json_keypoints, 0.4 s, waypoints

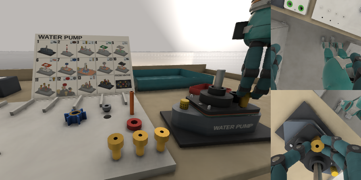R 282 -372 112, -1 0 -100, -47 88 1, 16, tips 0 -17 145, 12 17 146, -12 17 147. L 344 275 398, 0 0 -100, 0 -100 0, 126, tips 0 75 145, 12 -74 147, -12 -74 147. Base. Head -29 18. Camera 190 -45 188, 83 -45 -31, -48 -88 0
{"right": {"points": [284.1, -372.5, 232.3, 290.8, -388.4, 112.1, 273.8, -356.3, 112.4], "thumb": [0.0, -16.7, 144.8], "index": [11.5, 17.0, 146.3], "middle": [-11.5, 16.6, 146.7]}, "left": {"points": [343.8, 275.3, 518.0, 343.9, 202.2, 398.0, 343.7, 348.3, 398.0], "thumb": [0.0, 75.1, 145.4], "index": [11.5, -74.1, 146.5], "middle": [-11.5, -74.1, 146.5]}, "base": [0.0, 0.0, 0.000], "head": [-0.499, 0.319]}

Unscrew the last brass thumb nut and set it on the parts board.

{"right": {"points": [284.0, -370.7, 235.5, 293.7, -372.6, 115.4, 272.1, -369.5, 115.6], "thumb": [0.0, -1.8, 138.7], "index": [11.5, 4.3, 141.2], "middle": [-11.5, 3.2, 141.7]}, "left": {"points": [343.8, 275.5, 517.7, 343.9, 202.4, 397.8, 343.6, 348.5, 397.7]}, "base": [0.1, 0.0, 0.000], "head": [-0.496, 0.317]}
